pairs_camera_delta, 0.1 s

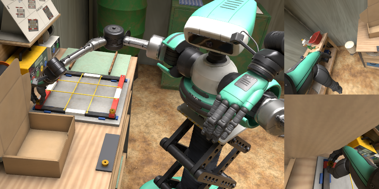R -449 29 1303, -9 83 55, -88 -33 34, 16, tips 15 32 124, 24 62 125, 6 64 125, -10 42 56, -22 42 51. L 194 69 715, -9 83 55, 80 -27 54, 96, tips 15 12 123, 21 -106 124, 4 -106 125, -13 -107 122, -28 -104 102. Base. Camera 1701, 9 -83 -55

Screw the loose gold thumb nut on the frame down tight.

R: position x=+1 y=-1 z=+0 rotation rx=+0.0 ry=-0.5 rz=-0.4 grip=-15 thumb thumb_x=+0 thumb_y=+13 thumb_z=-4 index index_x=-1 index_y=-7 index_z=-2 middle middle_x=+0 middle_y=-9 middle_z=-3 ring ring_x=+0 ring_y=+0 ring_z=+0 little little_x=+1 little_y=+0 little_z=+0 | L: position x=+1 y=-1 z=+0 | base forward=+0 left=+0 turn_left=+0.0
